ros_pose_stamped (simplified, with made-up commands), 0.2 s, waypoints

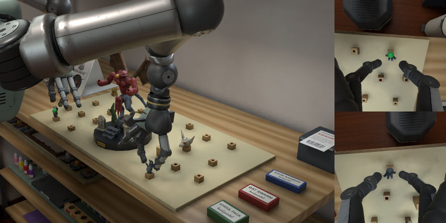R 396 -235 62, -18 0 -98, 0 100 0, 34, tips 0 -26 144, 23 102 129, 0 25 147, -23 102 129. L 400 263 87, -18 0 -98, 1 100 0, 34, tips 0 27 145, 23 -103 129, 0 -25 146, -23 -102 129. Base. Camera -264 -1044 638, 61 69 -39, 75 -66 0
right_pose: {position: {x: 0.3958, y: -0.2348, z: 0.0617}, orientation: {x: 0.001, y: -0.996, z: 0.001, w: 0.093}}
right_gripper: {position: 0.0338}
right_thumb: {thumb_x: 0.0000, thumb_y: -0.0265, thumb_z: 0.1444}
right_index: {index_x: 0.0230, index_y: 0.1023, index_z: 0.1290}
right_middle: {middle_x: 0.0000, middle_y: 0.0251, middle_z: 0.1465}
right_ring: {ring_x: -0.0230, ring_y: 0.1024, ring_z: 0.1294}
left_pose: {position: {x: 0.3996, y: 0.2633, z: 0.0866}, orientation: {x: -0.003, y: -0.996, z: 0.000, w: 0.088}}
left_gripper: {position: 0.0341}
left_thumb: {thumb_x: 0.0000, thumb_y: 0.0269, thumb_z: 0.1449}
left_index: {index_x: 0.0230, index_y: -0.1026, index_z: 0.1292}
left_middle: {middle_x: 0.0000, middle_y: -0.0248, middle_z: 0.1463}
left_ring: {ring_x: -0.0230, ring_y: -0.1024, ring_z: 0.1294}
base: {forward: 0.0000, left: 0.0000, turn_left: 0.000}

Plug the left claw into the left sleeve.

right_pose: {position: {x: 0.3923, y: -0.2350, z: 0.0447}, orientation: {x: 0.001, y: -0.996, z: 0.001, w: 0.092}}
right_gripper: {position: 0.0339}
right_thumb: {thumb_x: 0.0000, thumb_y: -0.0266, thumb_z: 0.1444}
right_index: {index_x: 0.0230, index_y: 0.1024, index_z: 0.1290}
right_middle: {middle_x: 0.0000, middle_y: 0.0252, middle_z: 0.1465}
right_ring: {ring_x: -0.0230, ring_y: 0.1017, ring_z: 0.1297}
left_pose: {position: {x: 0.3995, y: 0.2636, z: 0.0864}, orientation: {x: -0.004, y: -0.996, z: -0.001, w: 0.087}}
left_thumb: {thumb_x: 0.0000, thumb_y: 0.0262, thumb_z: 0.1448}
left_index: {index_x: 0.0230, index_y: -0.1018, index_z: 0.1298}
left_middle: {middle_x: 0.0000, middle_y: -0.0245, middle_z: 0.1462}
left_ring: {ring_x: -0.0230, ring_y: -0.1027, ring_z: 0.1293}
